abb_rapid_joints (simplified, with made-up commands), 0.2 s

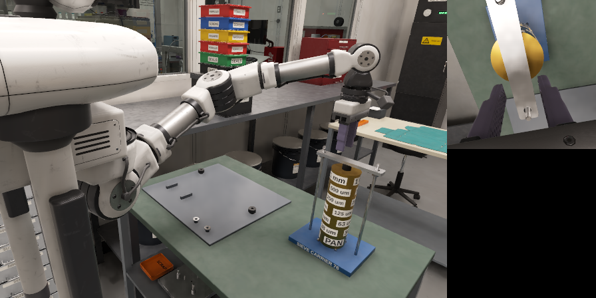R joints -10 114 86 63 71 104 37, 787 -252 1169, 1 0 -100, -100 7 -1, 38. Torso joints 665. Base. Camera 8 -515 1440, 69 62 -37, 68 -73 4
MoveAbsJ [-9.6,113.6,85.5,63.2,70.8,104.1,37.0], v10, fine, tool0;
g_MoveTo 38.2;
Set_torso [665.3];
Set_base [0.0,0.0,0.0];

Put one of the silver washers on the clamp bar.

MoveAbsJ [-14.8,115.0,83.8,69.8,68.7,104.2,31.1], v150, fine, tool0;
g_MoveTo 37.7;
